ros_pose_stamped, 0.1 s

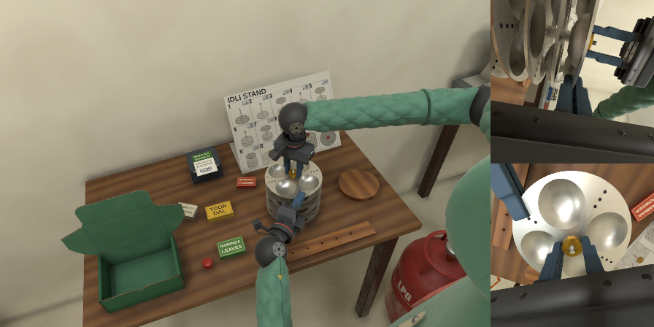R 691 -234 185, 0 1 -100, 91 42 0, 28. L 613 -201 163, 48 -88 0, 0 0 100, 3. Base. Camera 100 246 991, 63 -33 -71, -54 -83 -9
right_pose: {position: {x: 0.6914, y: -0.2341, z: 0.1849}, orientation: {x: -0.538, y: -0.843, z: -0.003, w: 0.002}}
right_gripper: {position: 0.0283}
left_pose: {position: {x: 0.6130, y: -0.2005, z: 0.1626}, orientation: {x: 0.686, y: 0.173, z: 0.173, w: 0.685}}
left_gripper: {position: 0.0027}
base: {forward: 0.0000, left: 0.0000, turn_left: 0.000}

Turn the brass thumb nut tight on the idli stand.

right_pose: {position: {x: 0.6912, y: -0.2346, z: 0.1824}, orientation: {x: -0.717, y: -0.697, z: -0.003, w: 0.002}}
right_gripper: {position: 0.0004}
left_pose: {position: {x: 0.6129, y: -0.2002, z: 0.1625}, orientation: {x: 0.686, y: 0.173, z: 0.173, w: 0.685}}
left_gripper: {position: 0.0000}
